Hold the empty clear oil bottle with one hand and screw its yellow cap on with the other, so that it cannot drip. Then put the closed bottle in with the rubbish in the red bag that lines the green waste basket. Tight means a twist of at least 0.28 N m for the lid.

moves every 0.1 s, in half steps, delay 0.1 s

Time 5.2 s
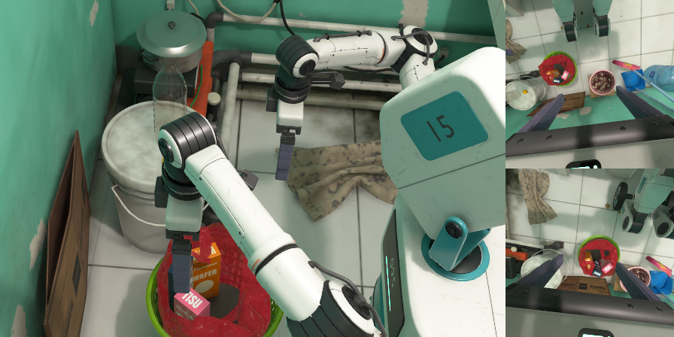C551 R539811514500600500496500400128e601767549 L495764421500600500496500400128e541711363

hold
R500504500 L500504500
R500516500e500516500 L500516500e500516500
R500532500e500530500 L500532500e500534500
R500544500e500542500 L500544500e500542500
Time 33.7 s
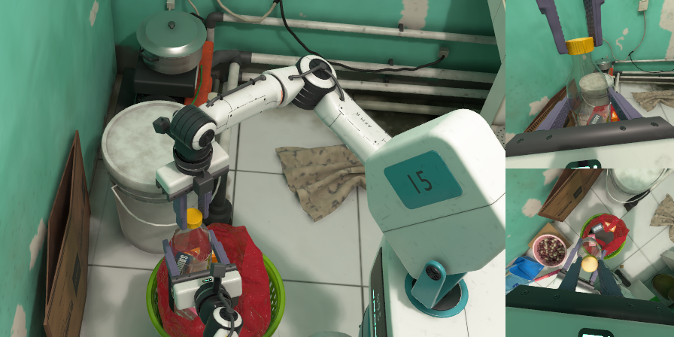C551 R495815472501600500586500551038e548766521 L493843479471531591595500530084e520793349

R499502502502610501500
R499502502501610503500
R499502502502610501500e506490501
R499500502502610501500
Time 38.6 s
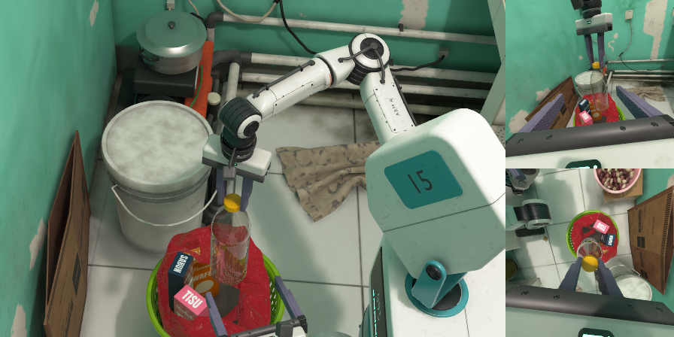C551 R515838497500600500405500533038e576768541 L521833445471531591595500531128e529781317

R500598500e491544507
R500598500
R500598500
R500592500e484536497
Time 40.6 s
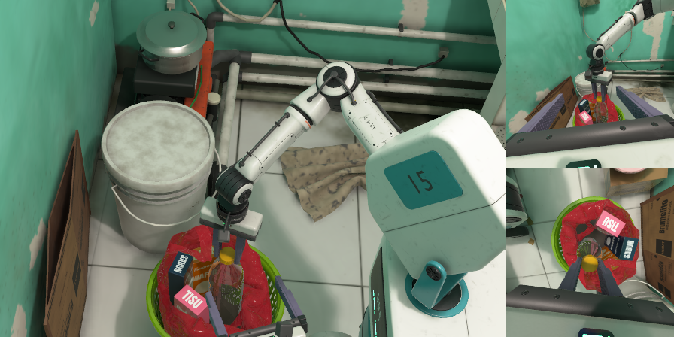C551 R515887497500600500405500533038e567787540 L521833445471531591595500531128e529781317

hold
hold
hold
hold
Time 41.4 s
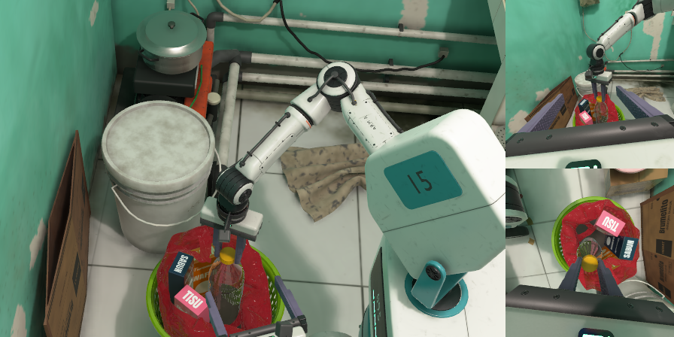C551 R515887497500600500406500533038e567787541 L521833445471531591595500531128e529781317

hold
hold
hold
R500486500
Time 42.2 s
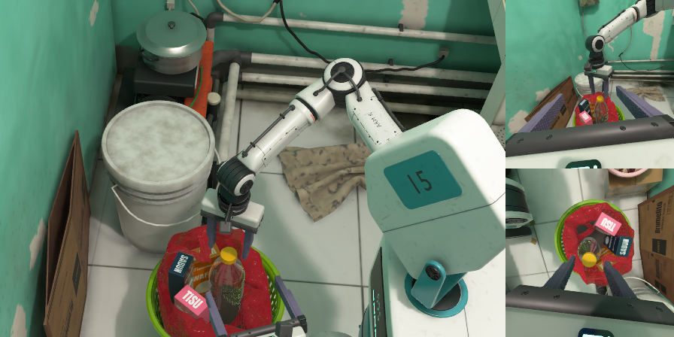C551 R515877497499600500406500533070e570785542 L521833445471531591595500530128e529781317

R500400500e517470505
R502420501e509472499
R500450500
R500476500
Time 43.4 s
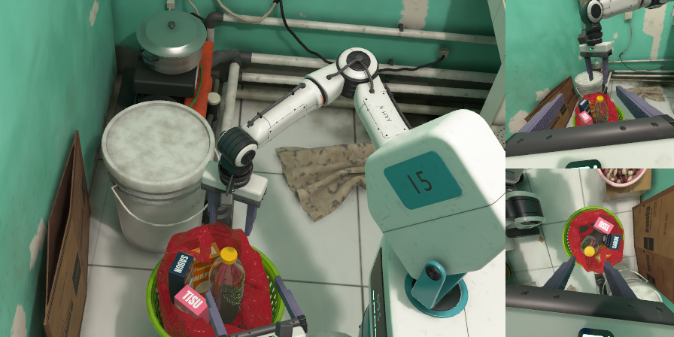C551 R515856497500600500405500533070e574779543 L521833445471531591595500531128e529781317

hold
hold
hold
hold
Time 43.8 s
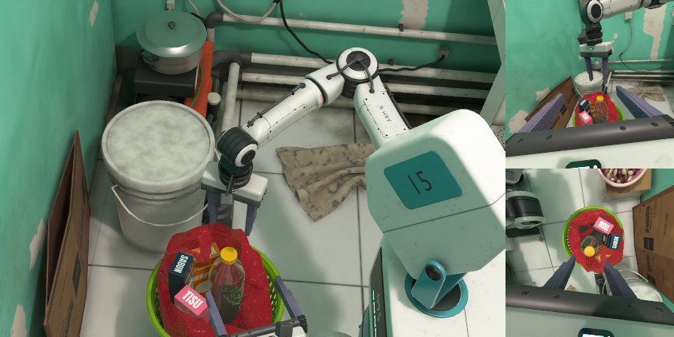C551 R515856497500600500405500533070e574779543 L521833445471531591595500531128e529781317

done
